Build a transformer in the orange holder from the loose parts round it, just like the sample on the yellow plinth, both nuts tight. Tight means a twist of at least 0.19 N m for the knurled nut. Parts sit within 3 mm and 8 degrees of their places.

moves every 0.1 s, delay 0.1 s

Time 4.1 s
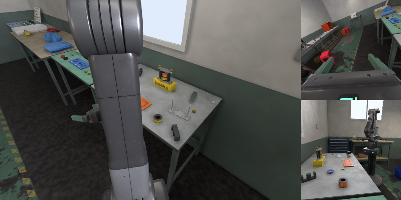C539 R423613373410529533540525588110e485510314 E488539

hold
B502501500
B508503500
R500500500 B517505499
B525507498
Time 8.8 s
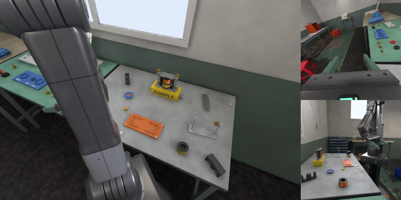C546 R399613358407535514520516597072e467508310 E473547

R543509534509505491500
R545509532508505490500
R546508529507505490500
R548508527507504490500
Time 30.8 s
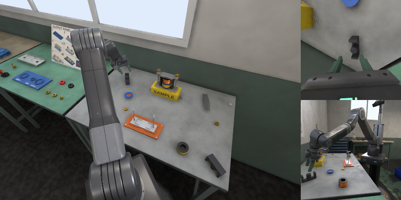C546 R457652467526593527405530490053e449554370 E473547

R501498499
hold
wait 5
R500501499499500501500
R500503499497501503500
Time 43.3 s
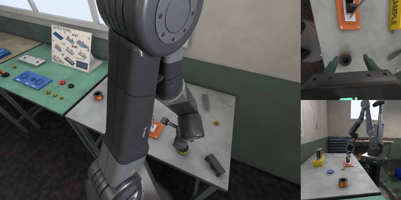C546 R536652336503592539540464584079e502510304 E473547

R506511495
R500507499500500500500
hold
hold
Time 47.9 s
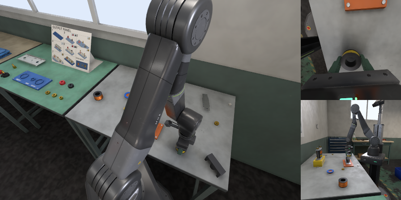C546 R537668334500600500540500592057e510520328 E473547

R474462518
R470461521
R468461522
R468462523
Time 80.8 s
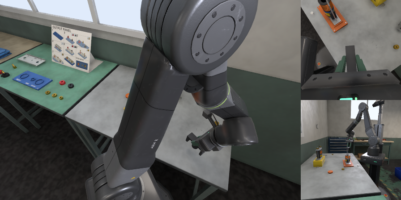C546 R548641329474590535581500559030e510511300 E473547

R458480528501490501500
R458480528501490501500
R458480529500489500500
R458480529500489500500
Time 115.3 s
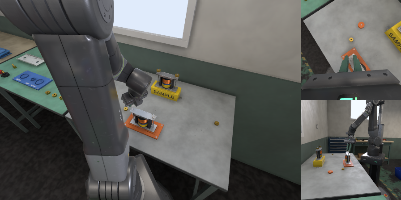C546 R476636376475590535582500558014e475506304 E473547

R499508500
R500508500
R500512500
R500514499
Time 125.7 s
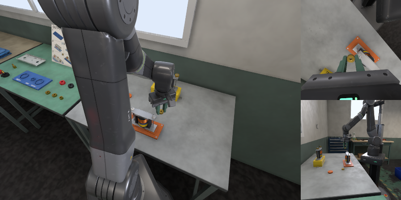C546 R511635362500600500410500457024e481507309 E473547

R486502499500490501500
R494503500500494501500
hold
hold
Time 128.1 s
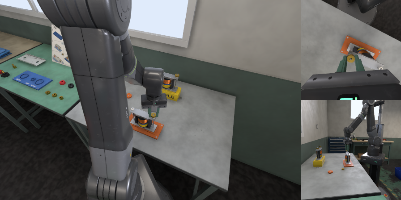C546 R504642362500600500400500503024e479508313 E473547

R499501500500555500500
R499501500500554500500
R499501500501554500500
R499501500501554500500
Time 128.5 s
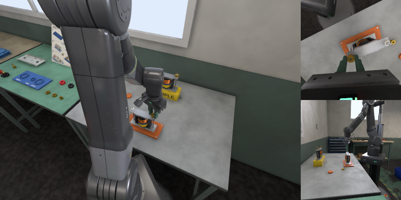C546 R504642362500600500442500582024e479508313 E473547

R499501500500554500500
R499500500500555500500
R499500500501555500500
R499500500501554500500
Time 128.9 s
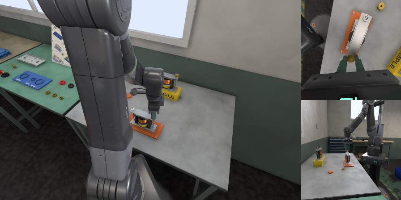C546 R504642362500600500522500598024e479508313 E473547

R499500500500554500500
R499500500500554500500
R499500500501553499500
R500500500501553499500
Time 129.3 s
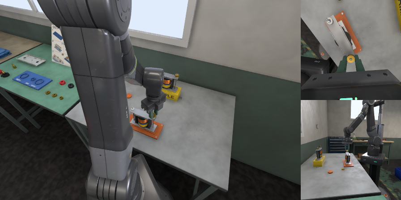C546 R504642362500600500581500559024e479508313 E473547

R500500500500550500510
R500500500500531500508
hold
hold
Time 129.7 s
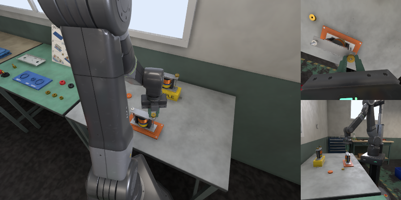C546 R504642362500600500600500505024e479508313 E473547

R499500500500500499500
hold
hold
hold
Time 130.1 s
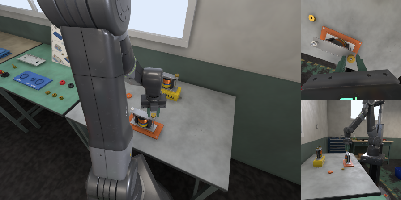C546 R504642362501600500600499505032e479508313 E473547

R500500499500478500500
R500500499500457501500
R500500500500450501500
R500500500500449500500
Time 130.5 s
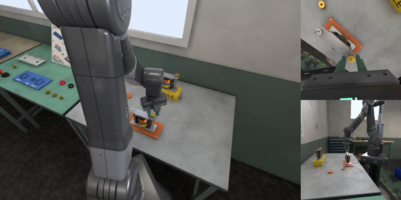C546 R504642362500600500589500545032e479508313 E473547

R499499499500449500500
R499499499499449500500
R500500499499449500500
R500500500500449500500
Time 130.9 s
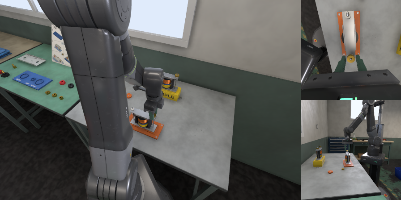C546 R504642362501600499522500598032e479508314 E473547

R499499500500449500500
R499499499499449500500
R500500499499450500500
R500500499500450501500
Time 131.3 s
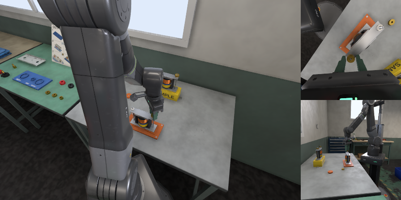C546 R504642362501600499455501589032e479508313 E473547

R500500499500449501500
R499499500500449500500
R499500500499449499500
R500500499499449500500
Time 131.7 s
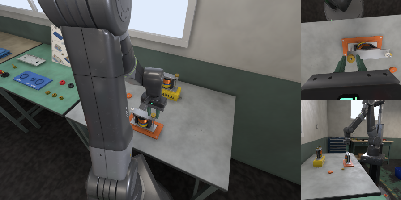C546 R504642362501600500405501532032e479508313 E473547

R500500499500449500500
R500499500500449500500
R499499500499449500500
R499500500499449500500
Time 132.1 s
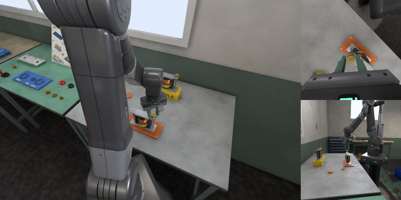C546 R504642362501600499411501455032e479508314 E473547

R500500499500449500500
R500499499500450500500
R500499499500450500500
R499500500500449500500
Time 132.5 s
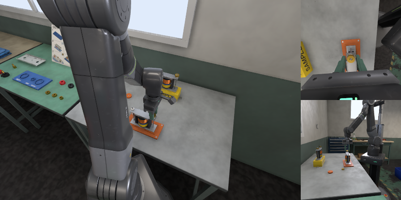C546 R504642362501600500468500405032e479508313 E473547

R499500500500449500500
R499500499499449500500
R500500499499449500500
R500499500500449500500
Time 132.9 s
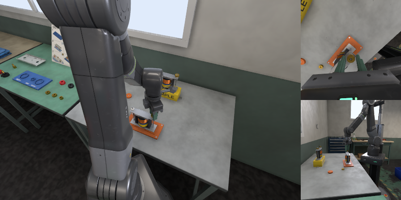C546 R504642362501600500553499415032e479508313 E473547

R500499500500449500500
R499500499500453500468
R499500499500474500500
R500500499500499500500
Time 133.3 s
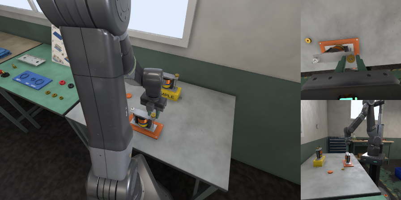C546 R504642362501600501592499461032e479508313 E473547

R500500500500525500500
R500500500500545500500
R500500500500553500500
R500500500501554500500
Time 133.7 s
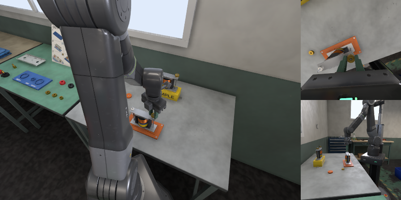C546 R504642362501600500565499424023e479508313 E473547

R500500500501554500500
R500500500501554500500
R500500500501554499500
R500500500501554499500
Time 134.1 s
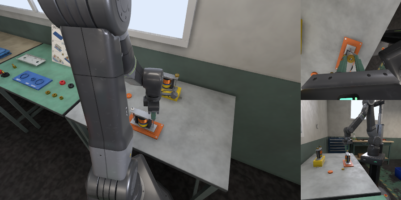C546 R504642362501600500488500401023e479508314 E473547

R500500500501554500500
R500500500501554500500
R500500500501554499500
R500500500501554499500
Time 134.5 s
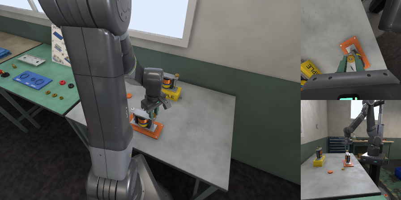C546 R504642362501600499419500442023e479508314 E473547

R500500500501554499500
R500500500500554500500
R500500500500554500500
R500500499501554499500
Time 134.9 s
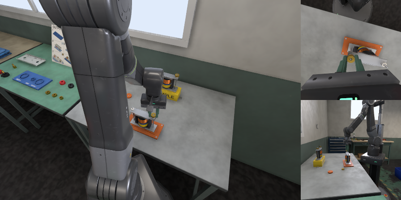C546 R504642362500600499402500521023e479509314 E473547

R500500499501554499500
R500500500500554500500
R500500500500554500500
R500500499501554499500
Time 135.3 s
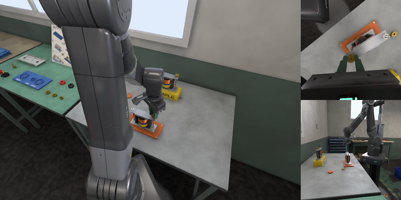C546 R504642362500600499450501586023e479508314 E473547

R500500499501554499500
R500500500500554500500
R500500500501554500500
R500500500501554499500
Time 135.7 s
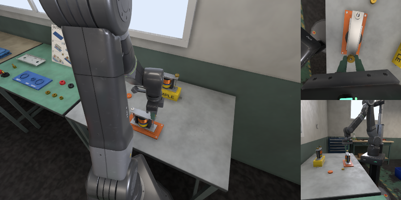C546 R504642362500600500540500592023e479508314 E473547

R500500500501554500500
R500500500501554500500
R500499500501553499500
R500499500500550499510
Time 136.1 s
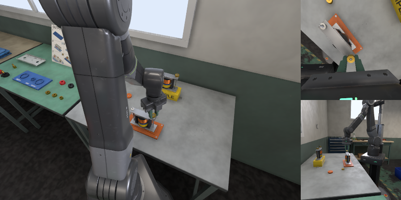C546 R504642362500600500591500543023e480508314 E473547

R500499500500531499509
R500499500501510499500
hold
R499500499500500500500
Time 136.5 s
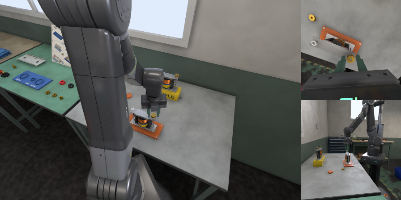C546 R504642362501600501600499506032e479508313 E473547

hold
hold
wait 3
R500500499500478500500
R500500499500457500500
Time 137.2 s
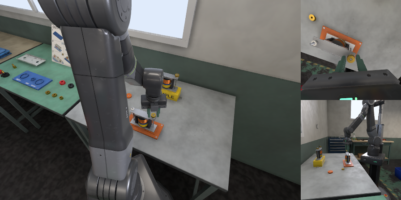C546 R504642362501600500599499511032e479508314 E473547

R499499499500450500500
R499499500500449500500
R500500500500449500500
R500500499499450500500
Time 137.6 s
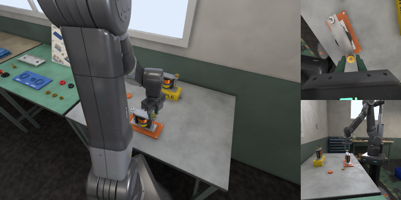C546 R504642362500600501564499577032e479508313 E473547

R499500499499450500500
R499500500500449500500
R500499500500449500500
R500499499500449500500
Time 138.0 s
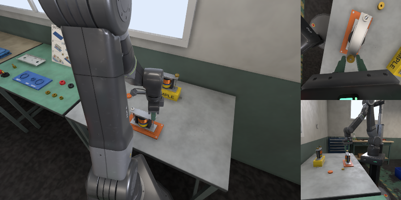C546 R504642362500600500492500600032e479508314 E473547

R500500499500449500500
R499500499500450500500
R499499500500450500500
R499499500500449500500
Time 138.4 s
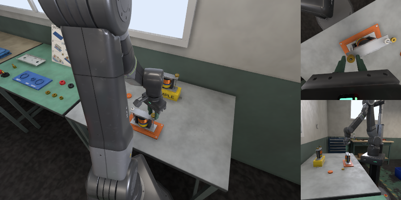C546 R504642362500600500418500557032e479508313 E473547

R500500499500449499500
R500500499500450499500
R499500500499450500500
R499500500499449500500
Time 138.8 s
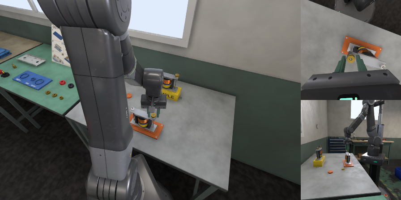C546 R504642362500600500401500483032e479508314 E473547

R500499499500449500500
R500499499500449500500
R500500499500449500500
R500500500500450500500
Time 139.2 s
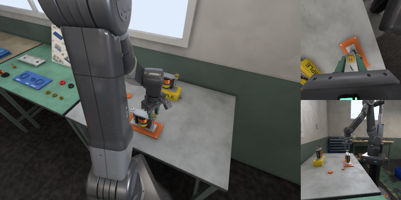C546 R504642362500600500442500418032e479508314 E473547

R499499500500450500500
R499499499500449499500
R500500499500449499500
R500500500500449500500
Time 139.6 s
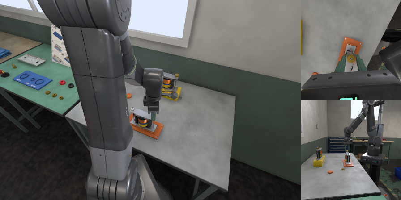C546 R504642362501600500507500400032e479508313 E473547

R500500500500450500500
R499499499500450500500
R499499499499449500500
R500500500500453500468
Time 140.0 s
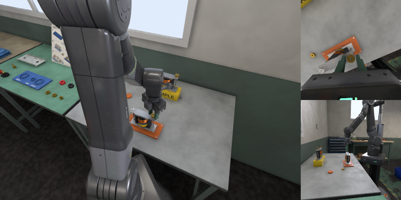C546 R504642362501600500581499441032e479508314 E473547

R500501500500474500500
R500500499500499500500
R499500499500525500500
R500500499500545500500
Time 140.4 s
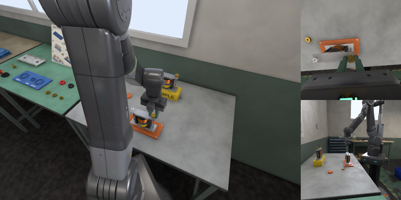C546 R504643362500600500584500446023e479508314 E473547

R500500499501553500500
R499500499501554500500
R499500499500554500500
R499500499500554500500
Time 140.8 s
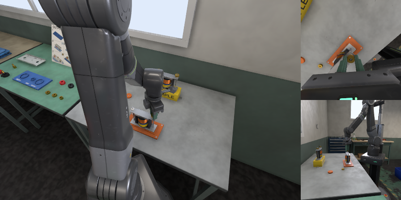C546 R504643362501600500528500404023e479508314 E473547

R499499499500554500500
R499499499500554500500
R499499500501554500500
R499499500501554500500
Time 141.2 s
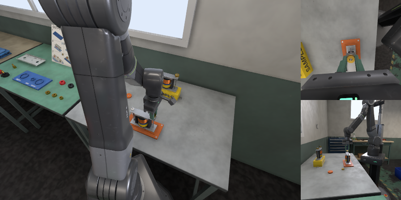C546 R504643361501600500448500414023e479508314 E473547

R500499500501554500500
R500499500501554500500
R500499500501554500500
R500499500501554500500
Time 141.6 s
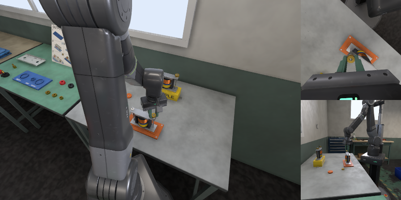C546 R504643361500600500402500480023e479508314 E473547

R500499500500554500500
R500499500500554500500
R500499500501554499500
R500499500501554499500
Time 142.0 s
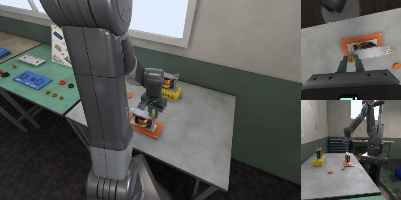C546 R504643361500600500419500559023e480509314 E473547

R500499500500554500500
R500499499500554500500
R500499499501554500500
R500499499501554500500
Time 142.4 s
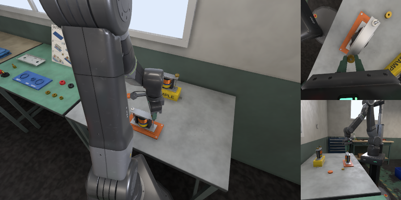C546 R504643361500600500500500600023e480508314 E473547

R500499499500554500500
R500499499500554500500
R500499499501554499500
R500499499501553499500
